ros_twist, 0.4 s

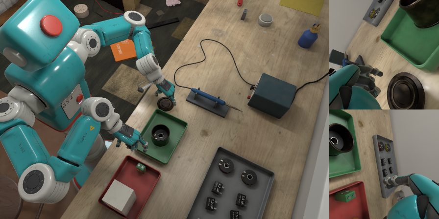R 337 -50 1028, 11 -28 -95, 93 36 0, 63, tips 10 -8 81, 16 69 82, 4 70 83, -6 26 43, -14 26 39. L 319 202 911, 0 0 -100, -100 2 0, 47, tips 10 8 80, 10 -69 80, 4 -29 53, -6 -27 43, -14 -25 39. Camera 524 -242 1704, -21 44 -87, 88 47 3

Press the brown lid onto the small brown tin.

right_twist: {linear: {x: 0.000, y: 0.000, z: 0.000}, angular: {x: 0.00, y: 0.00, z: 0.00}}
right_gripper: {position: 0.063}
right_thumb: {thumb_x: 0.000, thumb_y: 0.000, thumb_z: 0.000}
right_index: {index_x: 0.000, index_y: 0.000, index_z: 0.000}
right_middle: {middle_x: 0.000, middle_y: 0.000, middle_z: 0.000}
right_ring: {ring_x: 0.000, ring_y: 0.000, ring_z: 0.000}
right_little: {little_x: 0.000, little_y: 0.000, little_z: 0.000}
left_twist: {linear: {x: 0.001, y: -0.002, z: -0.019}, angular: {x: 0.00, y: 0.00, z: 0.00}}
left_gripper: {position: 0.047}
left_thumb: {thumb_x: 0.000, thumb_y: 0.000, thumb_z: 0.000}
left_index: {index_x: 0.000, index_y: 0.000, index_z: 0.000}
left_middle: {middle_x: 0.000, middle_y: 0.001, middle_z: -0.009}
left_ring: {ring_x: 0.000, ring_y: 0.000, ring_z: 0.000}
left_little: {little_x: 0.000, little_y: 0.000, little_z: 0.000}
